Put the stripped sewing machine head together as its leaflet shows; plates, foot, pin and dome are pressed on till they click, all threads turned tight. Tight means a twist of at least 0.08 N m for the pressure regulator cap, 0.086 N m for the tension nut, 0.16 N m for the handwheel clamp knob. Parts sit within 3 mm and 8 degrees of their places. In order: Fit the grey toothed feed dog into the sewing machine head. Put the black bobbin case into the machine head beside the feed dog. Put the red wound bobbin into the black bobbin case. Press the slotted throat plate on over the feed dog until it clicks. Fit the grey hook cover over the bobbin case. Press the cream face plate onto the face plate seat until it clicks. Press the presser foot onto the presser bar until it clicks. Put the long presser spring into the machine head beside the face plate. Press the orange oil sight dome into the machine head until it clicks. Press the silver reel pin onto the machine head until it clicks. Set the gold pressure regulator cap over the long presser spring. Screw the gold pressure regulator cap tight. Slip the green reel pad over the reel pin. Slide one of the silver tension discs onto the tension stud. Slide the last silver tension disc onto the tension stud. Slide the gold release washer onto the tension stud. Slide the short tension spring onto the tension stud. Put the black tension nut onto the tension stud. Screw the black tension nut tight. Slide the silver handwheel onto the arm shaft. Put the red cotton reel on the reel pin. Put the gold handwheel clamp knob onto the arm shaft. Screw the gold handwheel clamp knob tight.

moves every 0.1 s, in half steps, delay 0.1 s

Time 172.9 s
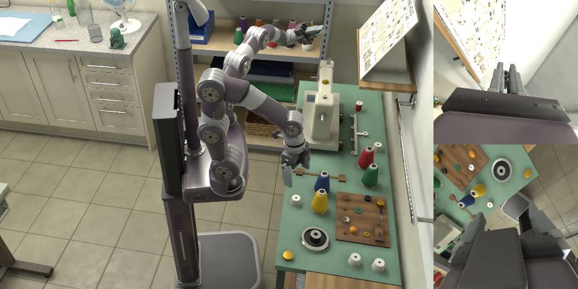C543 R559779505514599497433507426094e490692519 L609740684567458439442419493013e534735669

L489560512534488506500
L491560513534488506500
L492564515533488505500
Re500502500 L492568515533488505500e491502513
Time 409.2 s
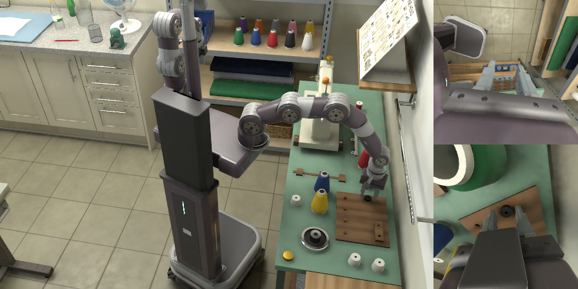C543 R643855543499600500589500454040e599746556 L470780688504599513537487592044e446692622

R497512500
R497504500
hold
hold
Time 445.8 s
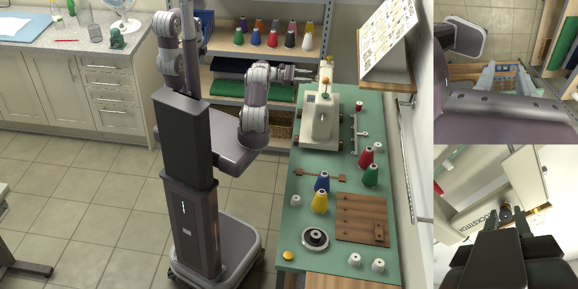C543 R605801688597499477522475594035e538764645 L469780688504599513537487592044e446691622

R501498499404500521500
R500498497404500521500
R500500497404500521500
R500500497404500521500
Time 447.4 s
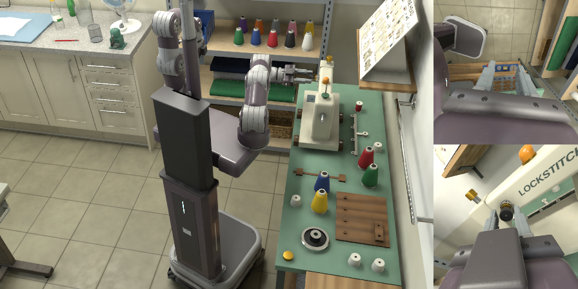C543 R605801688597499477479538410035e539757651 L469780688504599513537487592044e446691622

R500498497404500521500
R500498497404500521500
R500498497420500518500
R500498497447500512500
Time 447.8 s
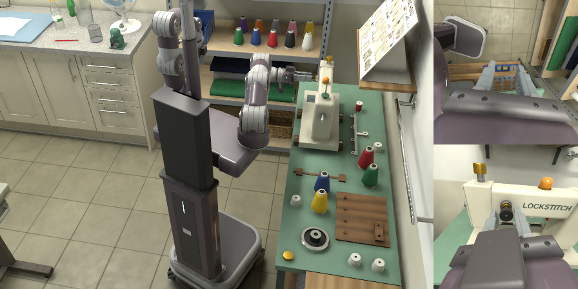C543 R605801688597499478479465409035e539756651 L469780688504599513537487592044e446691622

R501498499473500506500
hold
R500498497
hold
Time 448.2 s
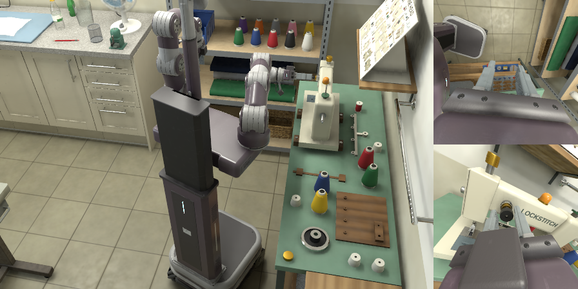C543 R605801689597499478481441421035e539756652 L469780688504599513537487592044e446691622

R500498497500500500465
hold
hold
hold
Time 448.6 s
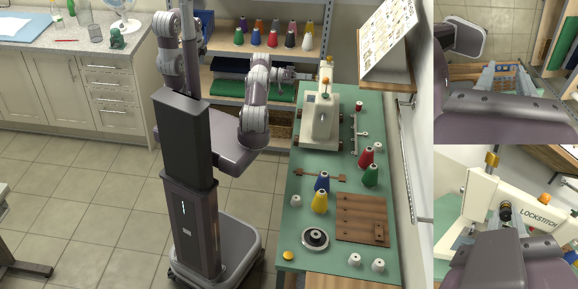C543 R605801688597499477481441421025e539755651 L469780688504599513537487592044e446691622

R500500500524500494500
R500500500563500486500
R500500500590500480500
R500498500599500478500
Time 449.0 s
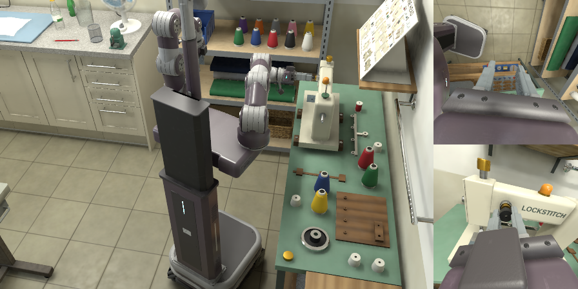C543 R605801688597499477478478405025e539756651 L469780688504599513537487592044e446691623

R501498499601500477500
R501498499601500477500
R501498499601500477500
R501498499602500478500
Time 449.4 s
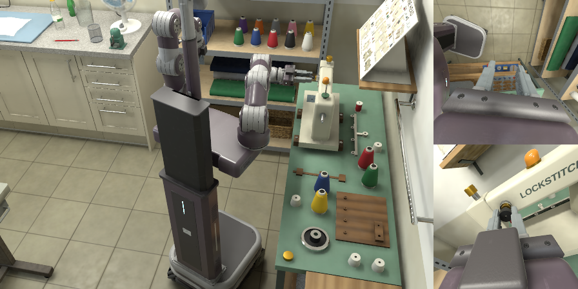C543 R605801688597499477481553417025e539757650 L469780688504599513537487592044e446691622

R501498499601500477500
R501498499599500478500
R501498499601498477500
R501498499599498478500
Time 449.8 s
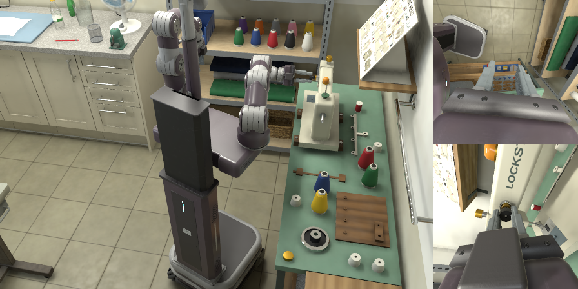C543 R605801688597499477493594468025e539758650 L469780688504599513537487592044e446691622

R501498499598500477500
R501498499601500477500
R501500499603500477500
R501500499603500477500
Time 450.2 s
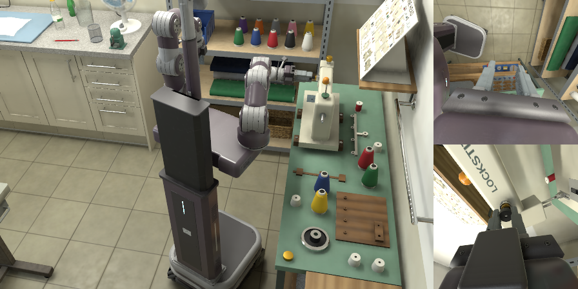C543 R605801688597499477512587547025e538759648 L469780688504599513537487592044e446691623

R501500499603500477500
R501500499603500477500
R501500499606500477500
R501500499603500477500
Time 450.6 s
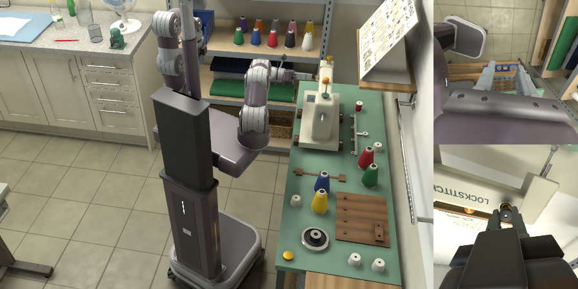C543 R605801688597499477521538590026e538761647 L469780688504599513537487592044e446691623

R501500499603500477500
R501500499603500477500
R501498499583500482500
R501498499543500490500
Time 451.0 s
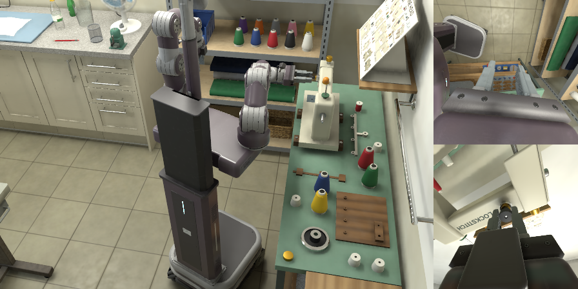C543 R605801688597499477520460589026e538765645 L469780688504599513537487592044e446691622

hold
hold
R501498499503500500510
hold
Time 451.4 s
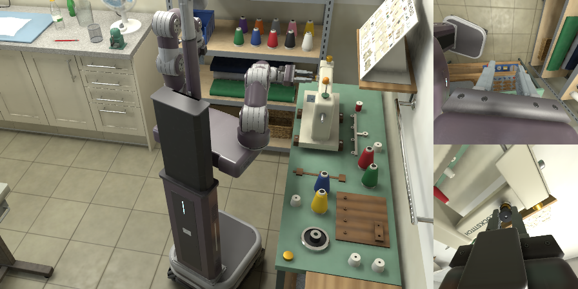C543 R605801688597498477520455587028e538765645 L469780688504599513537487592044e446691622

hold
hold
hold
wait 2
R489498501
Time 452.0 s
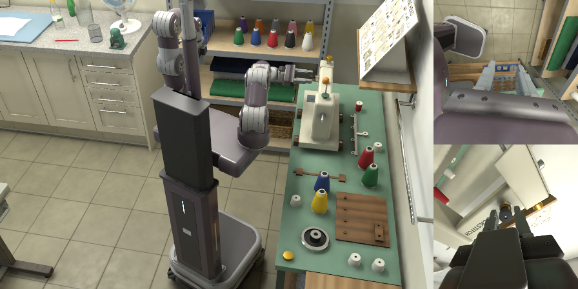C543 R605801688597499477520454587036e538765645 L469780688504599513537487592044e446691622

R472498505500500500509
R452496506
R442490499497500500508
R458466468490500502500
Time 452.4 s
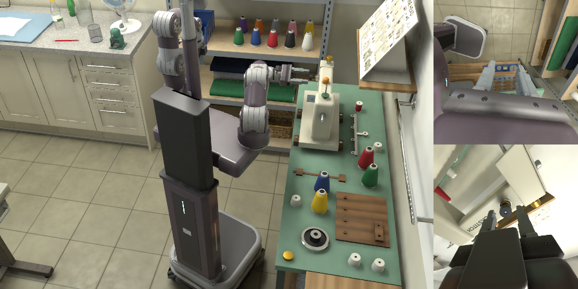C543 R598801690597499477520454587053e533764645 L469780688504599513537487592044e446691622

R482442436482500503507e491408462 Le500502500
R493430414478500504500
R496430411478500504508
R495432412478500504500
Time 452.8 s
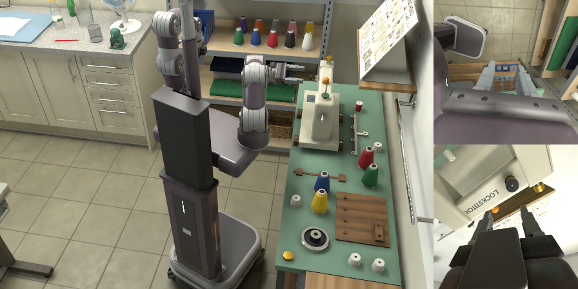C543 R593789676598498479519467593068e531744634 L469780688504599512537487592044e446692622

R493434414479502503500
R495432412479502503500
R495432412479502503500
R495438415479502503500
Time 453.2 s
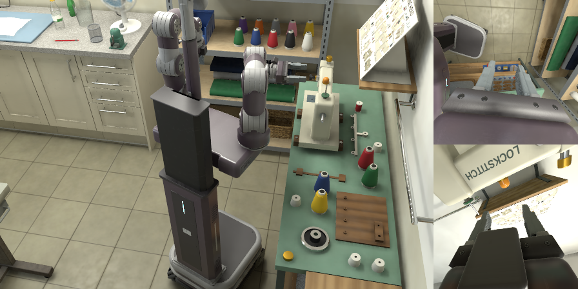C543 R592774658598497481519483597068e530727618 L469781688504599512537487592044e446692623

R495444424482502503503
R495456442486502501500e497452455 Le497500497
R496470459490502499500e499460477 Le497500497
R498482475494502500500e498478487
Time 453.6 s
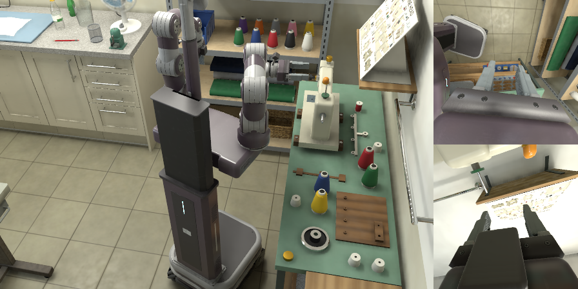C543 R590764644598496481518495598071e529716607 L469780688504599513537487592044e446692622

R500488484e501486493
R501494490497502500500 Le499502499
hold
hold
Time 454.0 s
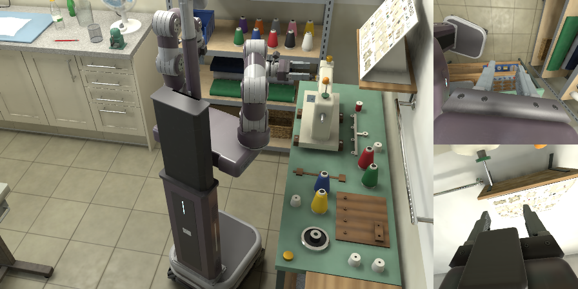C543 R590762641598496481519498598071e529715605 L469781688504599513537487592044e446692622

hold
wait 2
R500500500
hold
hold
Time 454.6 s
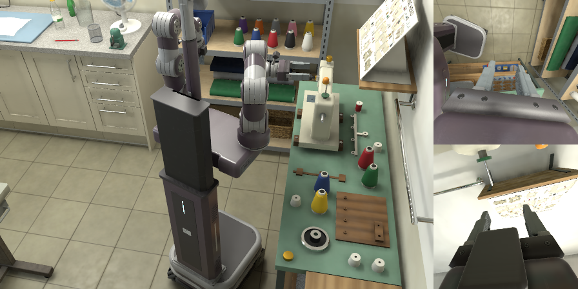C543 R590762642598496480519498598071e529715605 L469780688504599513537487592044e446692622

hold
B501501496
B503502488
B505503479
B506504471
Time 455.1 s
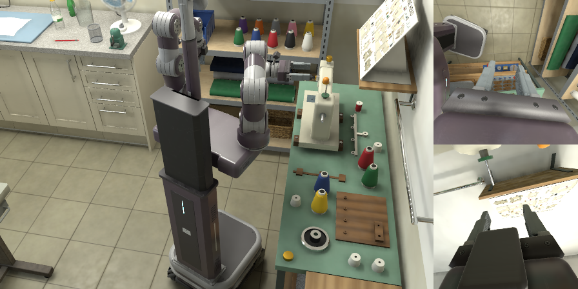C543 R591762640598496478522497598071e529715605 L472780689505599513539487591044e447692625

B508505463
B510507456
B511508449
B513508442
